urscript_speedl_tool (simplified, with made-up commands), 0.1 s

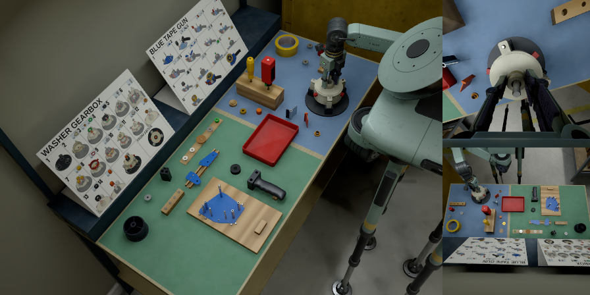R 302 1235 1202, -1 100 1, 82 0 58, 37. Base. Camera 1343, -8 80 59, 100 10 0

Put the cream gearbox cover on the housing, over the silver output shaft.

speedl(in_tool([0.000, 0.000, 0.012, 0.00, 0.00, 0.00]), a=5)
rq_move(195)
set_base([0.000, 0.000, 0.00])
